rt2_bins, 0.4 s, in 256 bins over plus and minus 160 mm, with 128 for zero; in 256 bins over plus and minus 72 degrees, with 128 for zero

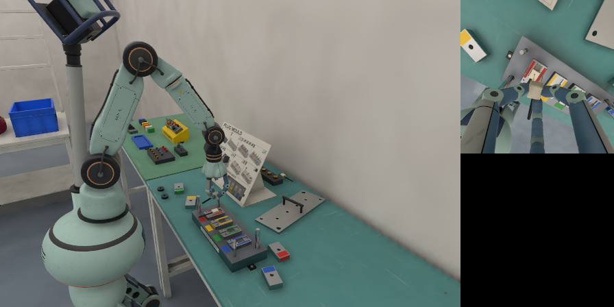R 354 -71 141, 0 1 -100, 3 -100 -1, 18, tips 0 -22 147, 12 8 144, -12 7 144. Base. Camera -96 -1035 765, 44 81 -39, 88 -48 -2

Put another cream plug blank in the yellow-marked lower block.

0 127 86 88 128 129 126 249 128 128 128 128 128 128 128 128 128 128 128 128
